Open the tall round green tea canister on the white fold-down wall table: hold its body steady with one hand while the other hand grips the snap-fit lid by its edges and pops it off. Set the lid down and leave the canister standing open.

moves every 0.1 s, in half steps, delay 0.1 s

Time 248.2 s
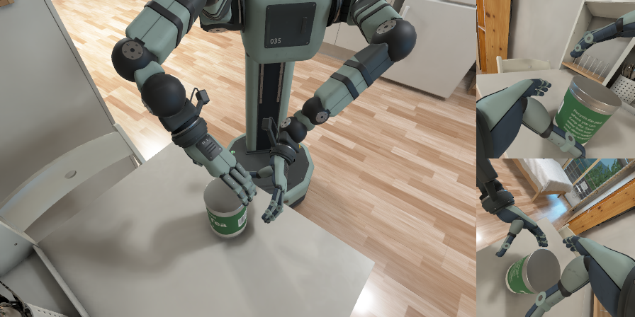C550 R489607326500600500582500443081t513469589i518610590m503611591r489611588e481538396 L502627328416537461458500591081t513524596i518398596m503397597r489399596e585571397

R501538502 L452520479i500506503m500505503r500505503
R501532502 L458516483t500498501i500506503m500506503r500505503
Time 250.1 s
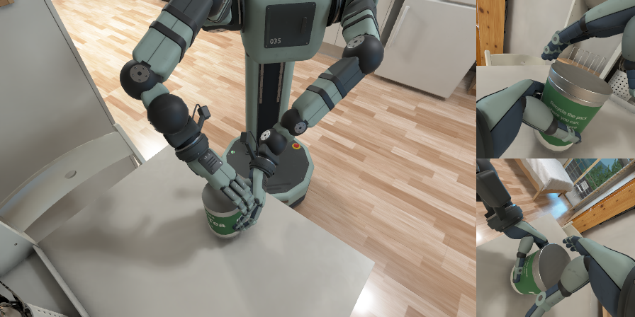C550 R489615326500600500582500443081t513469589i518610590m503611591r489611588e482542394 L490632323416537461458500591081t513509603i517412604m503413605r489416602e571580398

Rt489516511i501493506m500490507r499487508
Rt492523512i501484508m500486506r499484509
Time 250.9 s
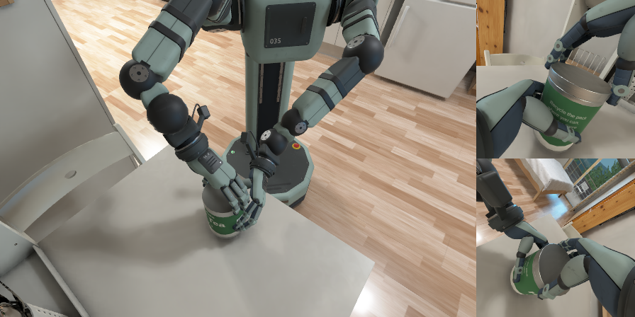C550 R489615326500600500582500443081t503499604i520595601m502597602r483593599e481542394 L490632323416537461458500591081t513509603i517412604m503414605r489416602e572580398

Rt501539499
Ri499486504m502485502
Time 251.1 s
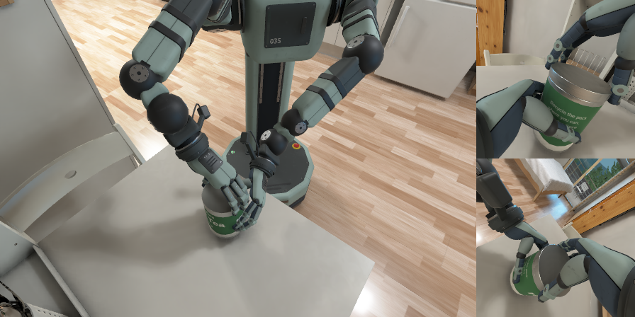C550 R489615326500600500582500443081t501496603i519593601m502596602r479590599e481542394 L490632323416537461458500591081t512509603i517412604m503414605r489416602e571580398

Rm501485502r502486502
hold
R501500502 L503500503
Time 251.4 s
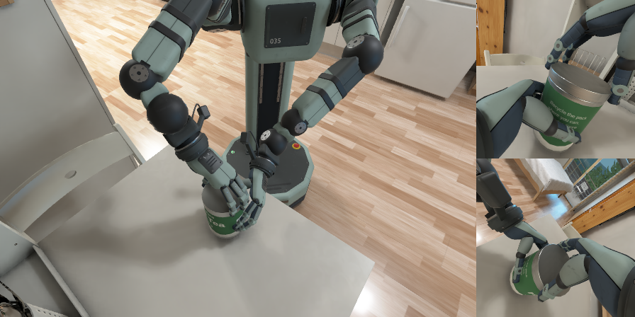C550 R489615326500600500582500443081t502497604i520594601m502596602r477589599e481542394 L490632323416537461458500591081t512509603i517412604m503414605r489416602e571580398

R501496502499500498500 L503502503
R501490502 L503504503
R501484502497500497500
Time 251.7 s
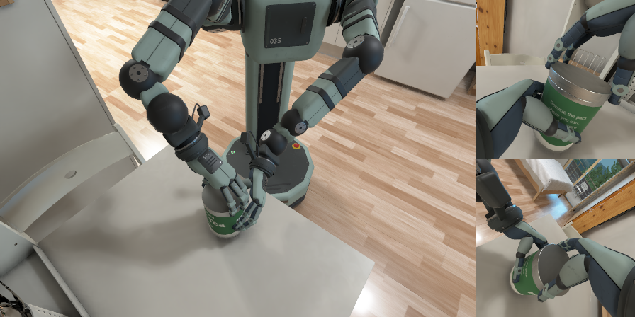C550 R489615326501600500582499443081t502497604i520594601m502596602r477589599e481542394 L490632323416537461458500591081t513509603i517412605m503414605r489416602e571580398

R501476502 Lt500456499i500523503
R501474504498502499500
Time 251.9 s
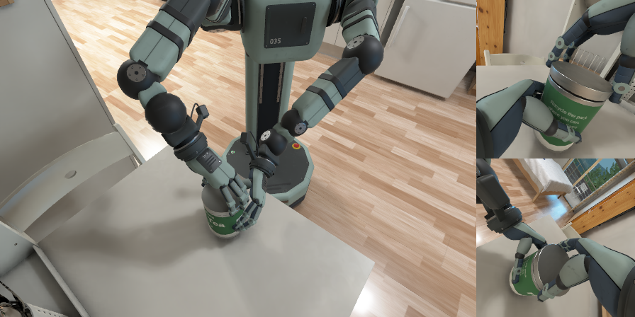C550 R489614326502600499583498444081t502497604i520594601m502596602r477588599e480542394 L490632323416537461458500591081t513509603i518412605m503414605r490416602e571580398

R503470503 L502502501
R505468503 L502498501
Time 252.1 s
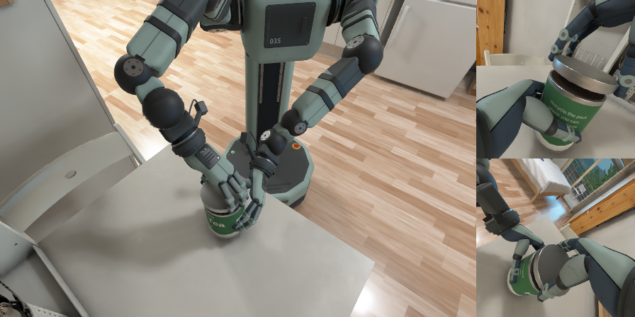C550 R489611326502600498582497443081t502497604i520594601m502596602r477588599e480540395 L490632323416537461458500591081t513509603i518412604m504413605r490416602e571580398

R502474501
R501484502
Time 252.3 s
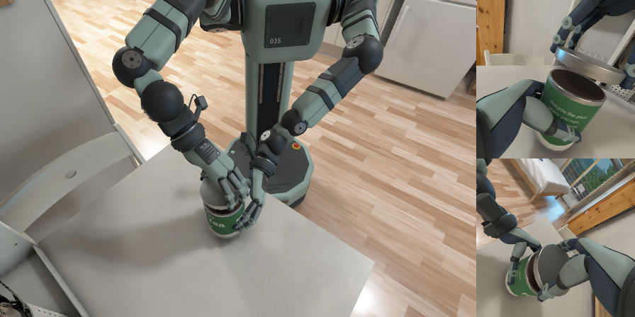C550 R489608326502600498582497443081t502497604i520594601m502596602r477588599e480539396 L490632323416537461458500591081t513509603i518412604m504413605r490416602e571580398

hold
hold
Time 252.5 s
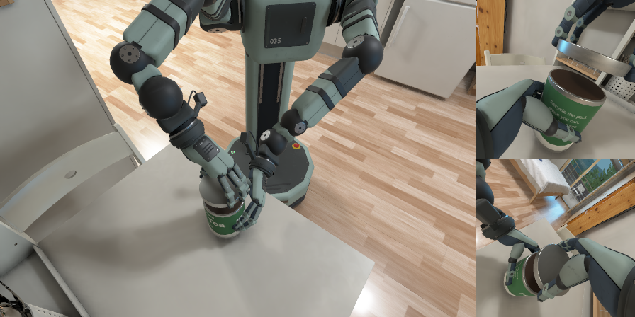C550 R489606326502600498582497443081t502497604i520594601m502596602r477588599e480538396 L490632323416538461458500591081t513509603i518412604m504413605r490416602e571580398

hold
R489498505 L503498503
R471496507 Lt498457499m500517500r501510501
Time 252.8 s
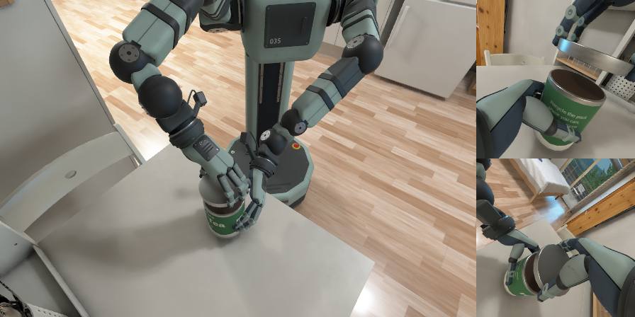C550 R489606326502600498582497443081t502497604i520594601m502596602r477588599e479538396 L490632323416538461458500591081t513509603i518412604m504413605r490416602e571580398

R439494512
R413494515501500502500e435504505
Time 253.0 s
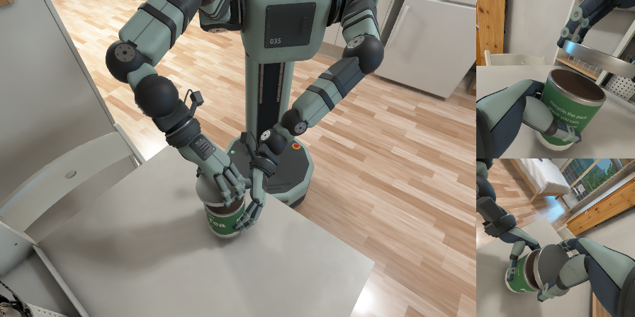C550 R486606326502600498582497443081t502497604i520594601m502596602r477588599e478538396 L490632323416538461458500591081t513509603i518412604m504413605r490416602e572580398

R401500517e417506510
R401512519499500502500e423514506
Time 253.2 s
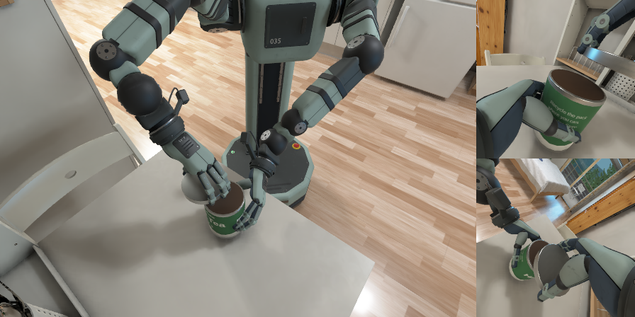C550 R477606328502600498582497443081t502497604i520594601m502596602r477588599e472538397 L490632323416538461458500591081t513509603i518412604m504413605r490416602e572580398

R411534518499500502500e437530500
R425556516499500504500
